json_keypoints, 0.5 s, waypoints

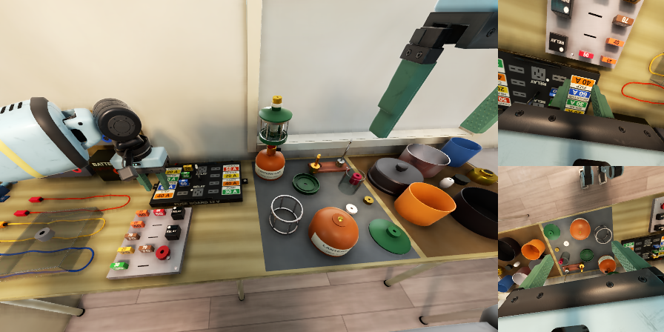R 365 -231 362, 0 0 -100, 0 100 0, 110. L 544 231 87, 1 -1 -100, 0 100 -1, 39. Base. Camera 210 -7 456, 73 -6 -68, -8 -100 0
{"right": {"points": [365.2, -231.1, 482.5, 365.1, -296.0, 362.5, 365.1, -166.0, 362.5]}, "left": {"points": [543.1, 232.2, 206.6, 544.1, 260.6, 86.4, 543.8, 202.0, 86.8]}, "base": [0.0, 0.0, 0.000]}

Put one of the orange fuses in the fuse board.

{"right": {"points": [365.1, -231.1, 482.5, 365.1, -296.1, 362.5, 365.1, -166.1, 362.5]}, "left": {"points": [493.8, 277.7, 164.4, 493.9, 306.0, 44.2, 493.7, 247.4, 44.7]}, "base": [0.1, -0.1, 0.000]}
